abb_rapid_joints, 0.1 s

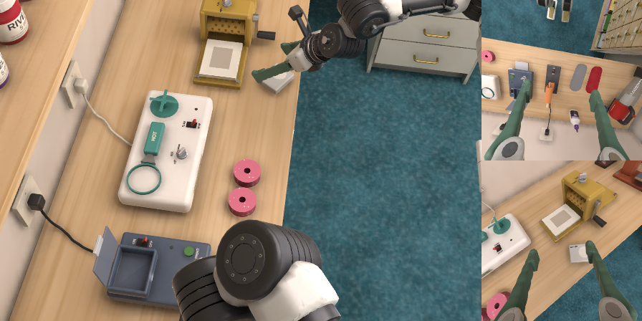R joints 142 85 -111 115 -66 -34 -38, 574 -638 142, 58 -34 -74, -51 -86 0, 102. L joints 169 9 -118 80 -84 50 151, 576 136 372, 0 0 -100, 0 100 0, 124. Torso joints 411. Camera 525 336 1222, 7 -53 -85, -99 -15 1
T_ROB_R: MoveAbsJ [141.7,85.5,-111.0,114.9,-65.6,-34.0,-37.6], vmax, fine, tool0;
T_ROB_R: g_MoveTo 101.8;
T_ROB_L: MoveAbsJ [168.9,9.2,-117.9,79.6,-83.7,49.7,151.1], vmax, fine, tool0;
T_ROB_L: g_MoveTo 124.0;
Set_torso [411.4];

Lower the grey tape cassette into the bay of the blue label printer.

T_ROB_R: MoveAbsJ [138.1,89.8,-112.1,112.9,-57.7,-35.5,-44.2], vmax, fine, tool0;
T_ROB_R: g_MoveTo 103.3;
T_ROB_L: MoveAbsJ [168.8,9.1,-118.0,79.5,-83.7,49.8,150.9], vmax, fine, tool0;
